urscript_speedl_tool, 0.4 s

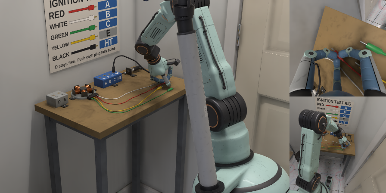R 104 671 1713, 39 83 40, -58 56 -59, 7, tips 0 -10 131, 11 5 133, -12 4 133. Base. Camera 1480, 0 40 92, 100 -1 0

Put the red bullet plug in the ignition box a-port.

speedl(in_tool([-0.022, -0.033, -0.128, -0.02, -0.21, 0.12]), a=5)
rq_move(255)
set_thumb([0.000, -0.003, 0.002])
set_index([0.002, 0.003, 0.003])
set_middle([-0.002, 0.002, 0.002])
set_base([0.000, 0.000, 0.000])
